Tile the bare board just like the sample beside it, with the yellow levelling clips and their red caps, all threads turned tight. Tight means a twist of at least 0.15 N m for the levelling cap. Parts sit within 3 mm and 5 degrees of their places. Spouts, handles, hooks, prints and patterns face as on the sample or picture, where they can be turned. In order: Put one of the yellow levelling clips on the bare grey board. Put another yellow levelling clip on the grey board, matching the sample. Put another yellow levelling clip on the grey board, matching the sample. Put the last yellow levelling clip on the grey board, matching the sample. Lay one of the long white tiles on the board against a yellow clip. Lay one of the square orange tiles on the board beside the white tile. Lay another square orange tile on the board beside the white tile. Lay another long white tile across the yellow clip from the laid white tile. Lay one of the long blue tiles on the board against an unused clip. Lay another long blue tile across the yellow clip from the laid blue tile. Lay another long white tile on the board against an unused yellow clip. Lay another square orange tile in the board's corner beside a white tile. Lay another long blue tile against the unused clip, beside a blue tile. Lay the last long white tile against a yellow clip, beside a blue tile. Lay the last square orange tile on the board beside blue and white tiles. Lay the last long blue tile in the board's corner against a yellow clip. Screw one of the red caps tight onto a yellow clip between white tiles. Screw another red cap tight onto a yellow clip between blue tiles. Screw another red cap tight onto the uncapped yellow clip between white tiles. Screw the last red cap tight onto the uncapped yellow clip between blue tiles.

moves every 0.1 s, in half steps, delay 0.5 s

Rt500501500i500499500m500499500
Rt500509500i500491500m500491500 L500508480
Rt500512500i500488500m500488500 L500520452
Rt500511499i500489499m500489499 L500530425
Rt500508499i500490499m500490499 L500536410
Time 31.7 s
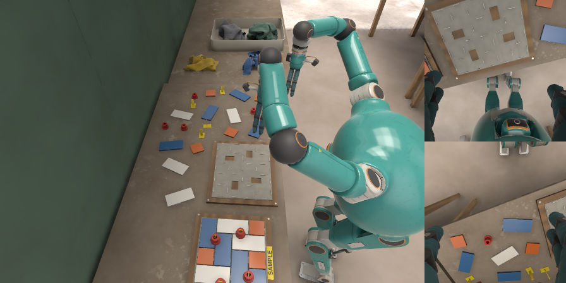C546 R578689507500600500461500408126t500425646i512574647m488574647e635652552 L538679442501600500539500592126t500575645i512426647m488426647e542641371

Rt500506500i500489500m500489500 L499540403e510532403
Rt500506500i500488500m500488500 L500540401e518536401
Rt500506500i500488500m500488500 L500540401e523542403
Rt500507500i500488500m500488500 L500540401e528546408
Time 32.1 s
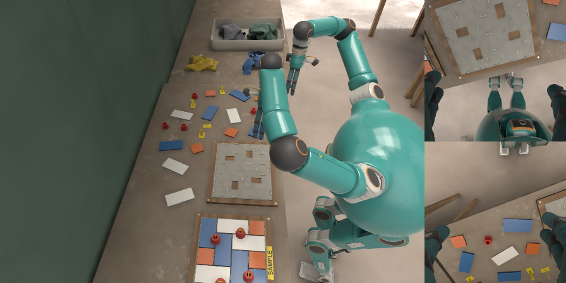C546 R578689508500600500461500408111t500435646i512563647m488563647e635652552 L538682435500600500539500592126t500575645i512426647m488426647e541643365

Rt500508500i500488500m500488500 L500540401e536548411
Rt500509500i500488500m500488500 L501540402
Rt500509500i500488500m500488500 L499540403
Rt500509500i500488500m500488500 L500538405
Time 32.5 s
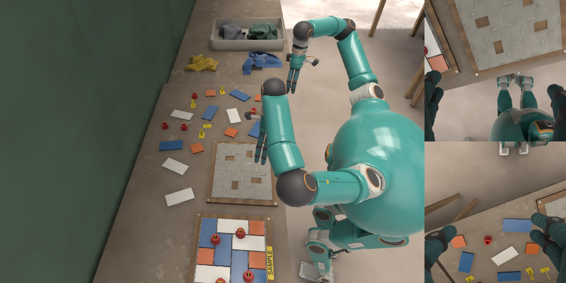C546 R578689508500600500461500408089t500443646i512550647m488550647e635652552 L538690414500600500539500592126t500575645i512426647m488426647e543650345

Rt500509500i500488500m500488500 L501536411
Rt500511500i500488500m500488500 L500530425
Rt500512500i500495500m500495500 L500520452
Rt500512500i500495500m500495500 L500508480
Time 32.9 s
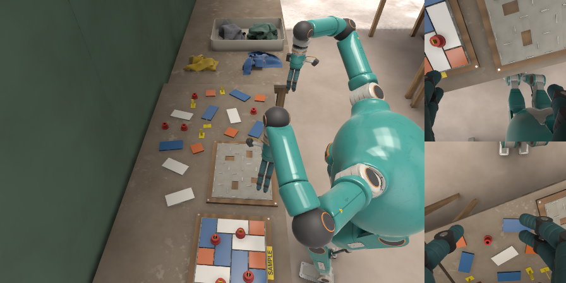C546 R578689507500600500461500408066t500453646i512536647m488536647e635652552 L538699393500600500539500592126t500575645i512426647m488426647e551661325

Rt500512500i500497500m500497500
Rt500503499i500496499m500496499
Rt500501500i500499500m500499500
R502494499t500503500i500498500m500498500 L500494500e503492501
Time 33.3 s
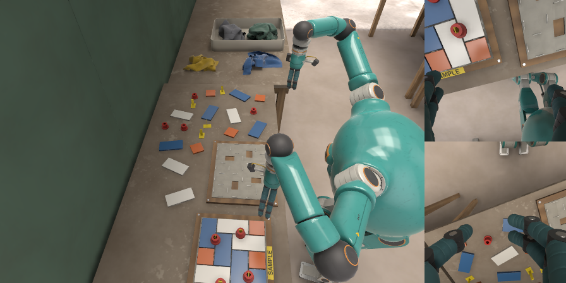C546 R578689507500600500461500408040t500465646i512522647m488522647e635652552 L538706375500600500539499592126t500575645i512426647m488426647e563672310

R502482499t500515496i500490497m500490497e485506507 L500482500e508474498
R502464499501500502500t500503500i500500501m500500501e478502510 L502466499501500502500e513456499
R502452499501500502500t500505499i500497499m500497499e479490507 L502450499e513444499
R504440498501500502500t500497502i500505501m500505501e482478499 L502440499501500502500e511438499
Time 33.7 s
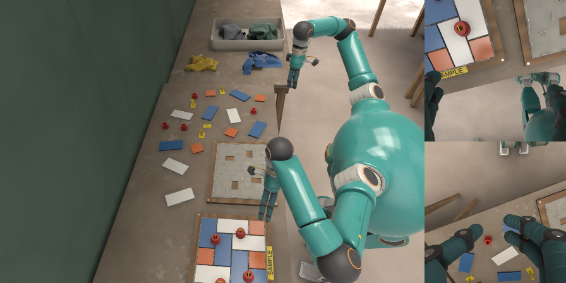C546 R578689508500600500461500408025t500475645i512518646m488518646e635652552 L538707374500600500539500592126t500575645i512426647m488426647e565674309

R504444498e489470496 L502444499e511440499
R502452499e496468495 L502452499501500502500e511444499
R500458500501500502500e497468495 L502458499e508448498
R500462500e501470493 L500462500e506452499
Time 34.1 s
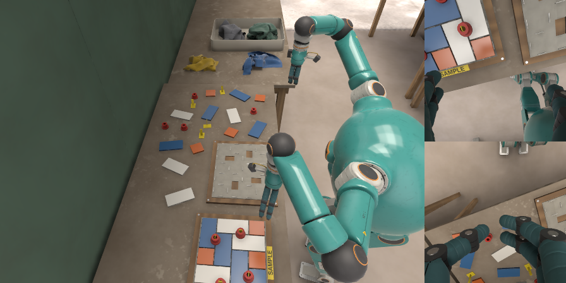C546 R578683507499600500461500408014t500483644i512514646m488514646e633653553 L538701374500600500539500592126t500575645i512426647m488426647e566669308

R500468500e500474491 L500468500e504458500
R500472500501500497500e496482491 L500472500e501466502
R496478502e493490490 L498476501499500498500e493476503
R493492503498500496500e500492491 L495490503498500496500e489484505
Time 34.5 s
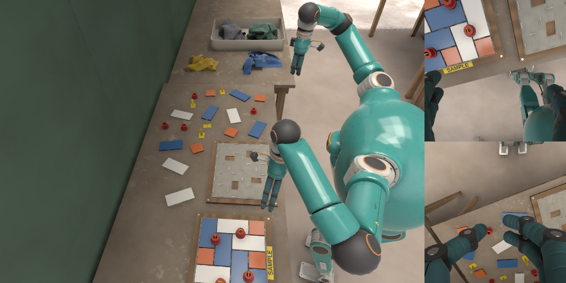C546 R579671507498600501461500408019t500481646i512518646m488518646e630647552 L539689373498600501539500592126t500575645i512426647m488426647e568656308

R493506503e502498495 L493510503497500495500e486500504
R495514503 Le490508502
hold
hold
